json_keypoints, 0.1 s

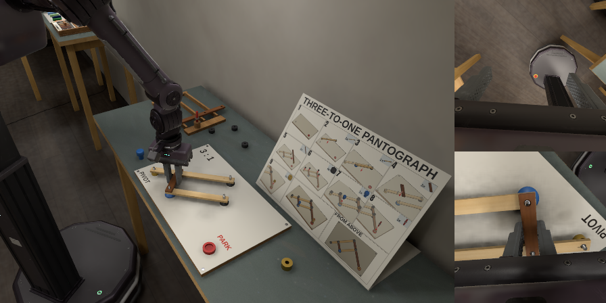R 39 -545 39, -1 0 -100, -16 99 0, 19. L 429 292 355, 0 0 -100, 0 -100 0, 110. Base. Camera -608 -982 704, 74 31 -60, 38 -93 -1
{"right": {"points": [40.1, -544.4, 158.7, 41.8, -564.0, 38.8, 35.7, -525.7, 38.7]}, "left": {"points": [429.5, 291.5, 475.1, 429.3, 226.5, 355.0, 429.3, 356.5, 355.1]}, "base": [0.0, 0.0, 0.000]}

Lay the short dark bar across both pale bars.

{"right": {"points": [39.9, -544.6, 158.2, 42.8, -572.5, 38.2, 34.1, -517.4, 38.2]}, "left": {"points": [429.3, 291.2, 475.2, 429.1, 226.2, 355.2, 429.1, 356.2, 355.2]}, "base": [-0.2, 0.0, -0.001]}
